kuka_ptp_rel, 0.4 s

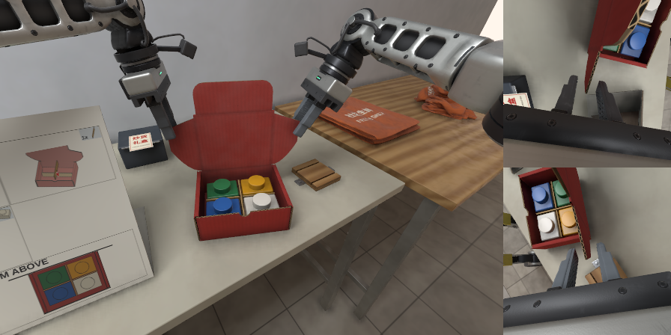R joints 102 18 -97 40 -51 89 -75, 589 -103 170, -8 49 -87, 99 15 -1, 30. L joints 115 29 -109 66 -60 87 -47, 549 167 185, 2 -17 -99, -99 -15 1, 30. Torso joints 304. Base. Head 0 36. Camera 128 0 393, 81 0 -59, 0 -100 0

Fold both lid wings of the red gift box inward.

R: PTP_REL {A1 -0.72, A2 0.00, A3 -0.07, A4 0.94, A5 -0.24, A6 -1.18, A7 0.36}
L: PTP_REL {A1 -0.71, A2 0.19, A3 -0.15, A4 0.69, A5 -0.41, A6 -0.97, A7 0.27}
